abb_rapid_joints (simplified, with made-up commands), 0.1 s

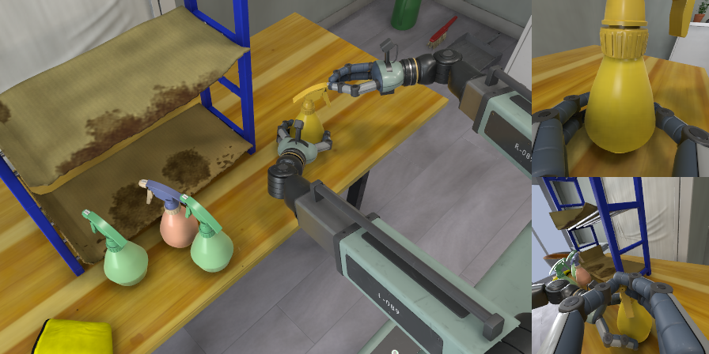R joints 22 83 39 85 -72 6, 625 -155 195, 63 77 -12, 75 -64 -18, 0, tips 0 -9 145, 12 -1 143, -12 13 147. L joints -10 73 107 78 -47 -5, 661 -117 42, 47 -81 -34, -87 -50 0, 74, tips 0 47 145, 12 -44 146, -12 -43 146. Torso joints 522. Camera 140 487 874, 46 -41 -79, -68 -73 -2
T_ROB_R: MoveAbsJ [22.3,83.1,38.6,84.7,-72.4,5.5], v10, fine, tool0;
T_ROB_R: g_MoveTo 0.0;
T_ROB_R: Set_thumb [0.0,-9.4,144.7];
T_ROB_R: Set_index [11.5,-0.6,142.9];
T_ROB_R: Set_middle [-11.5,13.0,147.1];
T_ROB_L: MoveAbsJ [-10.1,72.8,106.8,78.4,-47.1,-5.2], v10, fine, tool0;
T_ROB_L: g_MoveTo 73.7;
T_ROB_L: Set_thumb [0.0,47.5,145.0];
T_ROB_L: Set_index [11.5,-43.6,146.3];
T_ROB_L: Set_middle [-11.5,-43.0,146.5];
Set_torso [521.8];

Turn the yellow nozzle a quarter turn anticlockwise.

T_ROB_R: MoveAbsJ [22.2,82.7,37.8,85.3,-72.8,-25.3], v40, fine, tool0;
T_ROB_R: Set_thumb [0.0,3.8,138.3];
T_ROB_R: Set_index [11.5,-3.1,141.7];
T_ROB_R: Set_middle [-11.5,-2.9,140.3];
T_ROB_L: MoveAbsJ [-10.1,72.9,106.6,78.4,-47.2,-5.2], v10, fine, tool0;
T_ROB_L: g_MoveTo 58.8;
T_ROB_L: Set_thumb [0.0,34.7,144.5];
T_ROB_L: Set_index [11.5,-34.2,145.5];
T_ROB_L: Set_middle [-11.5,-33.7,145.7];
